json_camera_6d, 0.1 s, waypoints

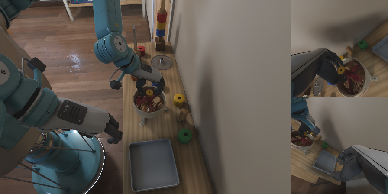R -106 89 358, 1 58 81, 99 8 -7, 36, tips 15 22 124, 24 72 126, 6 72 125. L 16 -17 565, 0 58 82, -99 13 -9, 32, tips 15 -23 124, 24 -70 125, 6 -71 125. Base. Camera 586, -1 -58 -81
{"right": {"position": [-0.106, 0.089, 0.358], "rotation": [0.109, -0.811, 0.575, 0.994, 0.084, -0.071], "gripper": 0.036, "thumb": [0.015, 0.022, 0.124], "index": [0.024, 0.072, 0.126], "middle": [0.006, 0.072, 0.125]}, "left": {"position": [0.016, -0.017, 0.565], "rotation": [0.158, 0.806, -0.570, -0.987, 0.132, -0.087], "gripper": 0.032, "thumb": [0.015, -0.023, 0.124], "index": [0.024, -0.070, 0.125], "middle": [0.006, -0.071, 0.125]}, "base": [0.000, 0.000, 0.000]}

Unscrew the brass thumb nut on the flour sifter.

{"right": {"position": [-0.106, 0.089, 0.359], "rotation": [0.109, -0.810, 0.576, 0.994, 0.084, -0.071], "gripper": 0.037, "thumb": [0.015, 0.021, 0.125], "index": [0.023, 0.072, 0.126], "middle": [0.006, 0.073, 0.125]}, "left": {"position": [0.015, -0.018, 0.566], "rotation": [-0.580, 0.665, -0.470, -0.815, -0.471, 0.338], "gripper": 0.033, "thumb": [0.015, -0.023, 0.124], "index": [0.024, -0.069, 0.125], "middle": [0.006, -0.071, 0.124]}, "base": [0.000, 0.000, 0.000]}
